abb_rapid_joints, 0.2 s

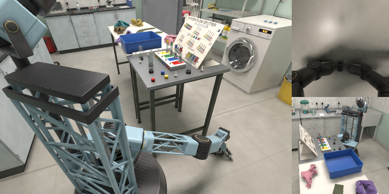R joints 68 105 63 48 -85 62 65, 633 -593 4, -4 0 -100, 13 -99 0, 24, tips 0 -25 157, 30 125 157, 0 22 160, -30 125 157. Torso joints 15. Base. Camera -334 -398 1290, 72 35 -60, 40 -91 -5
MoveAbsJ [68.1,105.1,63.3,48.4,-84.7,62.0,65.3], vmax, fine, tool0;
g_MoveTo 23.7;
Set_thumb [0.0,-24.6,157.4];
Set_index [30.3,124.8,156.8];
Set_middle [0.0,22.4,159.8];
Set_ring [-30.3,125.0,156.6];
Set_torso [14.8];
Set_base [0.0,0.0,0.0];

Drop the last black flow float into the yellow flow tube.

MoveAbsJ [67.7,105.0,63.3,48.0,-84.5,62.2,65.3], vmax, fine, tool0;
Set_thumb [0.0,-24.2,156.8];
Set_index [30.3,124.9,156.7];
Set_middle [0.0,22.2,159.9];
Set_ring [-30.3,124.7,156.4];
